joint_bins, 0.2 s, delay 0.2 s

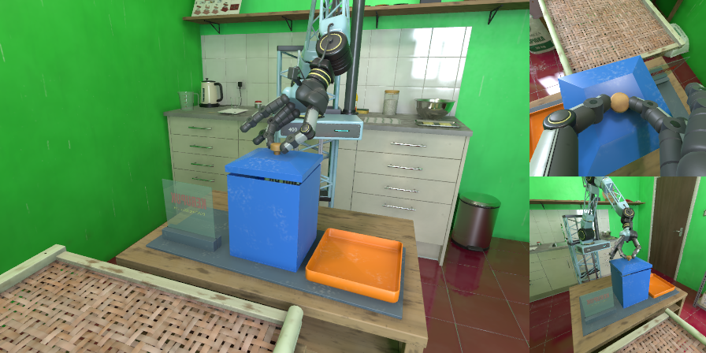R joints -17 23 -14 114 -64 28 -171, 769 -70 295, 49 -46 -74, -64 -76 5, 23, tips 0 -21 175, 30 106 170, 0 25 177, -30 106 170. Torso joints 502. Camera 1532 -20 470, -94 -11 -33, -12 99 0

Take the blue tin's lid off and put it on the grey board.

128 128 128 128 128 128 128 14 128 128 128 128 128 128 128 128 128 128 128 128 128
